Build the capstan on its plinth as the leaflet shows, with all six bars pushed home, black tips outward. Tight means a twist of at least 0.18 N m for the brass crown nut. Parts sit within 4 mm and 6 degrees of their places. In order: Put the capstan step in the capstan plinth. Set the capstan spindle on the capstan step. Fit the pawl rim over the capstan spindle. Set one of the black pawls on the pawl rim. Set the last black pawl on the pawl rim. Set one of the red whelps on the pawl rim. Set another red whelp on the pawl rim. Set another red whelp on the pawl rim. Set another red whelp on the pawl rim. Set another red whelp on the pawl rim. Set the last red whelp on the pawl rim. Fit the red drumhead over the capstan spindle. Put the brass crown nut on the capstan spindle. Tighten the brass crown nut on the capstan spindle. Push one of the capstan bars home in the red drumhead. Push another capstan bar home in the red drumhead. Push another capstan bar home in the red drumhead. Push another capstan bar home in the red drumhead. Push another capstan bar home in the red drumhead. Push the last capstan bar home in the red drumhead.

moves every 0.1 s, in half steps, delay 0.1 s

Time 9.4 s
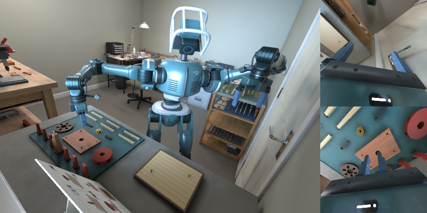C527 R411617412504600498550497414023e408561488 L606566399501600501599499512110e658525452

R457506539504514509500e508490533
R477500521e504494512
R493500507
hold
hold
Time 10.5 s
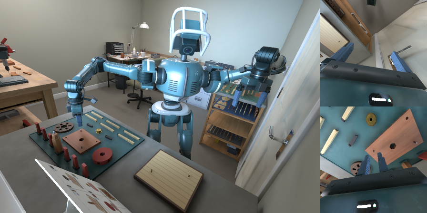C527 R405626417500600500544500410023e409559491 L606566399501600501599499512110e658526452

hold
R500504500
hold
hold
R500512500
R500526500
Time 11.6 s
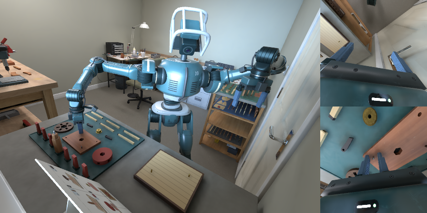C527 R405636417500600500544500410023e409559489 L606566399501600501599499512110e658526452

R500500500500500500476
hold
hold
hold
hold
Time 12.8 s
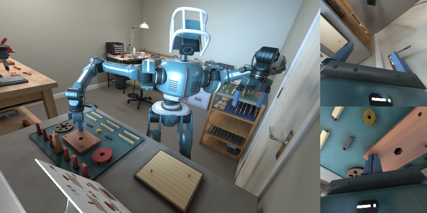C527 R406631416500600500544500410004e409559490 L606566399501600501599499512110e658526452

R590434464
R609452457
R619470451
R622480451
R625488450499500497500
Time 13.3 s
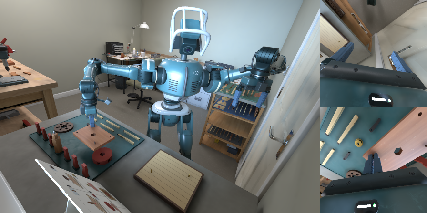C527 R432618406499600500544501410004e407560474 L606566399501600501599499512110e658525452

R624494452
R625500453
R624502452
R624504452
R625506450e550506378
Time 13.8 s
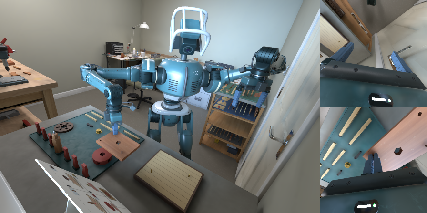C527 R465617394499600501544501410004e413563443 L606566399501600501599499512110e658525452

R625508450
R623506449
R624510452
R622514451
R618518453
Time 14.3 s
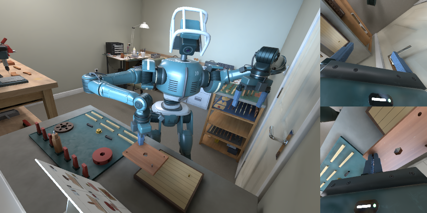C527 R494619382499600501543501410004e429565419 L606566399501600501599499512110e658526452

R607522456
R576526469
R544524482
R517516492
hold
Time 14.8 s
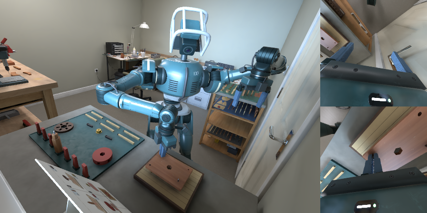C527 R518625373499600500544501410004e450569404 L606566399501600501599499512110e658526452

hold
hold
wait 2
R502500501
R503502502498500499500
R506504501
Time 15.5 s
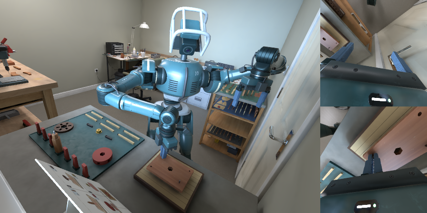C527 R519625373500600500544500410004e450569404 L606566399501600501599499512110e658526452

R505506503498500499500
R503508502
R502510501
R500510500
R500510500498500499500
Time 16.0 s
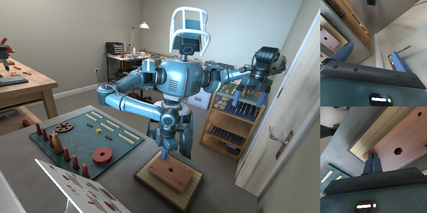C527 R519628374500600499544499410004e450570404 L606566399501600501599499512110e658526452

R500510500
R500510500
R500510500e500498500
R500510500
R501506498
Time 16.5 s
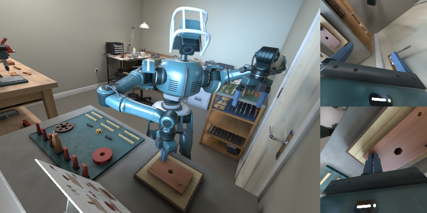C527 R519631374500600499544499410004e450571404 L606566399501600501599499512110e658525452

R500506500
hold
hold
R500504500500500500516
hold
hold
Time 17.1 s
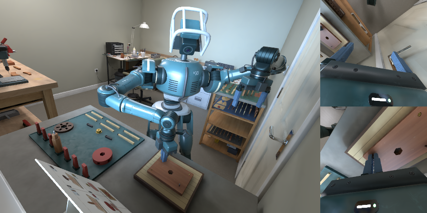C527 R519632374500600499544499410008e450571404 L606566399501600501599499512110e658526452

R500500500
hold
hold
R497482501500502500500
R490460501
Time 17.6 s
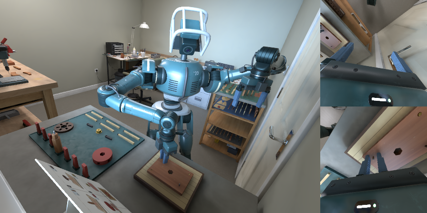C527 R519631374500600499543499410020e450571404 L606566399501600501599499512110e658526452

R465434500500504500500
R435420502500508500524
R405422505500512500500
R385436507502514501500
R374450507502516501500
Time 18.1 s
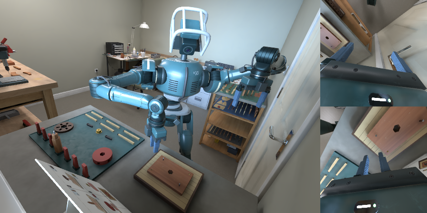C527 R501613375500600499536499407038e435563413 L606566399500600501599499512110e658526452

R371460507502516501500
R367470510502516501500
R365474509502516501500
R364480508500516500500
R364482508499516502500
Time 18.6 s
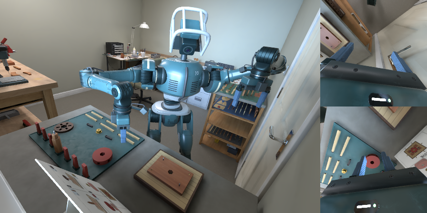C527 R466604377501600499522499402044e417561434 L606566399500600501599499512110e658526452

R364486508501518503500
R364486508502518501500
R364490508502516501500
R364492508501516503500
R364494508501518503500
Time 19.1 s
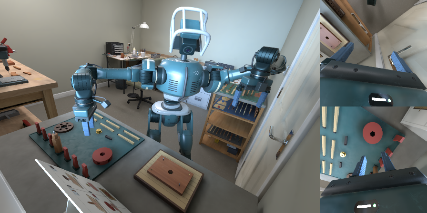C527 R430601378500600500507500400044e410561450 L606566399500600501599499512110e658526452

R364498508500518500500
R370506509500516500500
R381514506501514503500
R414522503501510503500
R452526501499506502500
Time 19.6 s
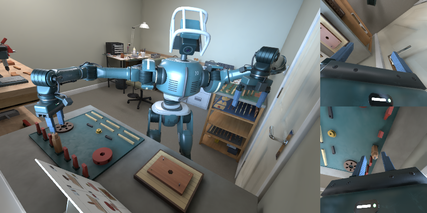C527 R399603380501600500493500400044e409561454 L606566399501600501599499512110e658526452

R481518500
hold
hold
R503512499
R507524500500502500500
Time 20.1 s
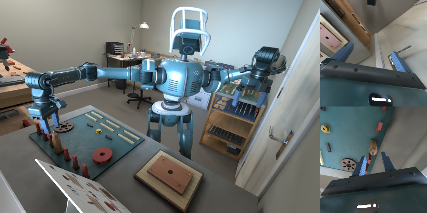C527 R396606380500600500492500400044e409561454 L606566399501600501599499512110e658526452

R506540501
R503548499
R500554500
R500552500
R499544502
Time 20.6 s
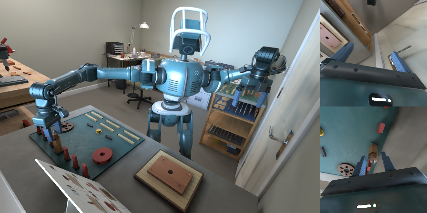C527 R397619380500600500491500400044e409563455 L606566399501600501599499512110e658526452

R500532500
R500516500
R502506501
hold
R500500500500500500460
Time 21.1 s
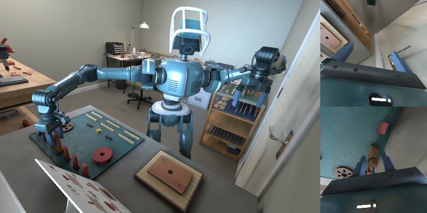C527 R397623380500600500491500400044e409563455 L606566399501600501599499512110e658526452

R500500500500500500460
R500500500500500500460
hold
hold
hold
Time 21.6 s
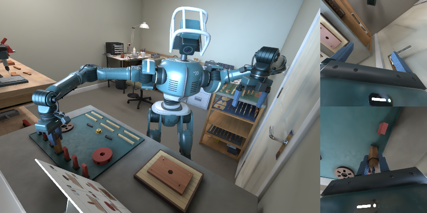C527 R397623380500600500491500400027e409563455 L606566399501600501599499512110e658526452

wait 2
R500482500
R504464500
R525454509
R553452516
R587458523
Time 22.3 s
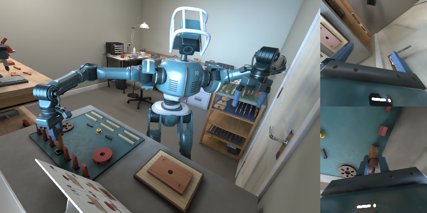C527 R402615382500600500491500400027e408562458 L606566399501600501599499512110e658526452

R615466524
R629478519
R634484507
R634492496
R636494485
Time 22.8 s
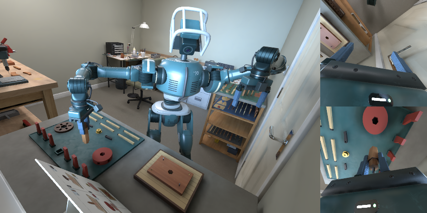C527 R434609386499600499491499400027e409562456 L606566399501600501599499512110e658526452

R634498477e521508421
R632498469e531506408
R627498461e541504403
R628500457
R625502453
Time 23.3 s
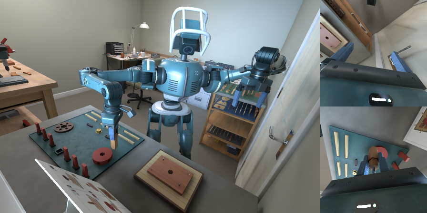C527 R469608377499600500491500400027e418564432 L606566399501600501599499512110e658525452

R624504452
R625504450
R625504450
R624506452499498497500e597500423
R623510456e599500434
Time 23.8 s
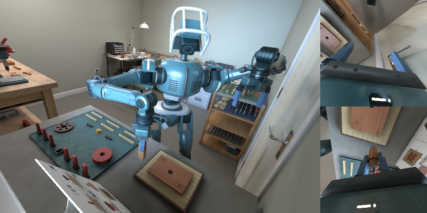C527 R502609365500600501491501400027e441565409 L606566399501600501599499512110e658525452

R620514461498500499500e604498442
R612518468e598502455
R580520477
R548520487
R519516495
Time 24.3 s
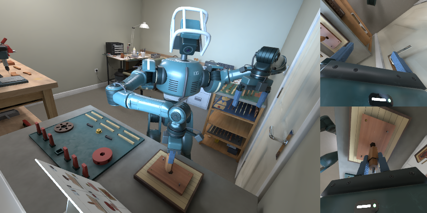C527 R526614358500600500491500400027e463566399 L606566399501600501599499512110e658525452

hold
hold
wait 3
R501502503500498500500
R502504504
R502508504
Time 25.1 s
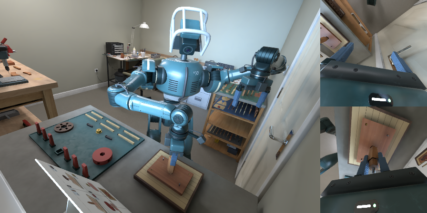C527 R527615358500600500492500400027e463567399 L606566399501600501599499512110e658525452

R502510501
R500510500
R500510500
R500512500
R500512500
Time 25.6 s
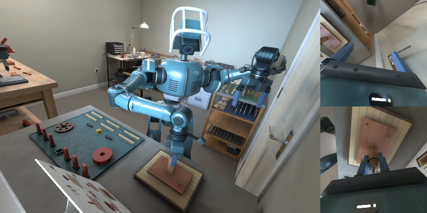C527 R527617359500600500492500400027e463568399 L606566399501600501599499512110e658525452

R500508500
R500506500
hold
hold
R500500500
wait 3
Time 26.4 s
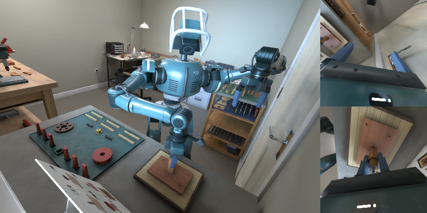C527 R527618359500600500492500400027e463569399 L606566399501600501599499512110e658526452

R500500500500500500517
hold
hold
hold
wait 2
R500484500
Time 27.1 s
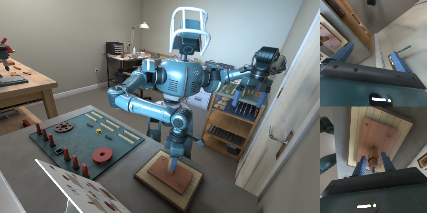C527 R527618359500600500492500400044e463569399 L606566399501600501599499512110e658525452

R496464500499500497540
R484432499499500497540
R468412499499500497540
R443426500499500494540
R420458505501500491540
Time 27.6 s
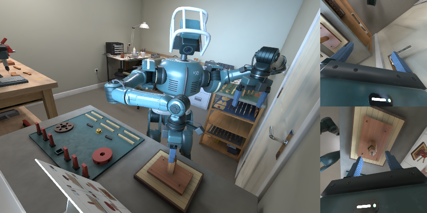C527 R521602359503600499492499400074e457562400 L606566399500600501599499512110e658525452

R395492510500500488536
R379512517500500488500
R371524526500500488500
R373522534498500487500
R376522541499500486500
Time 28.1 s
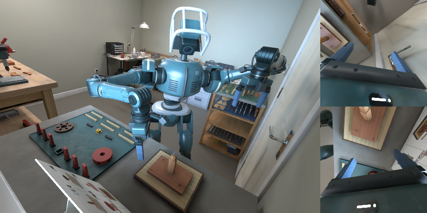C527 R490604364514599498492499400110e430565417 L606566399500600501599499512110e658526452

R377522547499500486500
R380522553501500487500
R382522559500500488500
R384522562500500488500
R386520566498500487500
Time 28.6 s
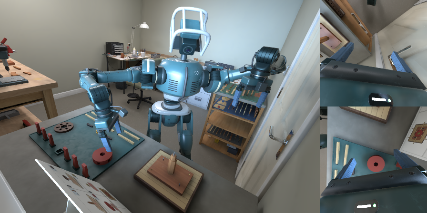C527 R458610377526596498492500400110e412565447 L606566399500600501599499512110e658526452

R388520567499500486500
R389522570501502487500
R390522571501502487500
R391522574498500487500e496478582
R392522577498500487500
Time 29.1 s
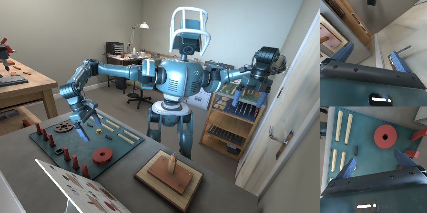C527 R429616396538592497492500400110e407557472 L606566399500600501599499512110e658526452

R391524574498500487500
R392526572501500487500
R389526573501498487500
R389528570500498488500
R391530567500500488500
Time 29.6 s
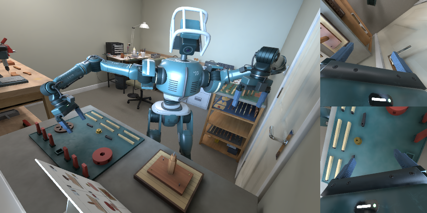C527 R400623414550587496492500400110e407555481 L606566399500600501599499512110e658526452

R399532560500500488500
R407532551499500490500
R428532538500500493500
R453530523500500496500
R477520511
